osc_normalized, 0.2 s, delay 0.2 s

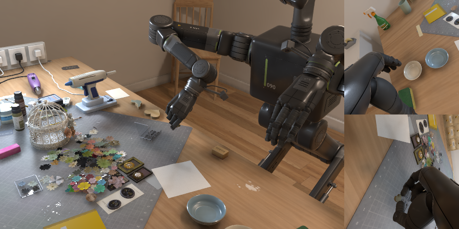R 397 -223 803, 4 -43 -90, 92 37 -14, 4, tips 18 33 107, 18 60 108, 6 45 62, -10 43 56, -22 42 51. L 439 211 1010, 0 0 -100, -100 0 0, 96, tips 15 12 123, 21 -106 124, 4 -106 125, -13 -107 122, -28 -104 102. Camera 1098 537 1405, -59 -65 -47, -76 65 4

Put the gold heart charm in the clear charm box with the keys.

[0.149, -0.141, -0.042, -0.001, -0.001, 0.007, 0.99, 0.000, 0.000, 0.000, 0.000, 0.000, 0.000, 0.000, 0.000, 0.000, 0.000, 0.000, 0.000, 0.000, 0.000, 0.000, 0.002, -0.001, -0.001, 0.000, 0.000, 0.000, -1.00, 0.000, 0.000, 0.000, 0.000, 0.000, 0.000, 0.000, 0.000, 0.000, 0.000, 0.000, 0.000, 0.000, 0.000, 0.000]
